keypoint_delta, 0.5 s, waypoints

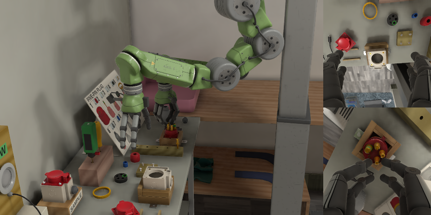R -7 714 1619, 0 100 0, -89 0 -46, 16, tips 18 -16 147, 18 16 147, -18 13 146, -18 -14 146. L -107 574 1199, 0 100 0, 29 0 96, 126, tips 18 74 147, 18 -74 147, -18 -74 147, -18 74 147. Base. Camera 1582, -1 37 93, 100 4 0

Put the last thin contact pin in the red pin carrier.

R501469494505500503497500499t500499500i500502500m500504500r500497500 L500500500500500500500500500 B500500500
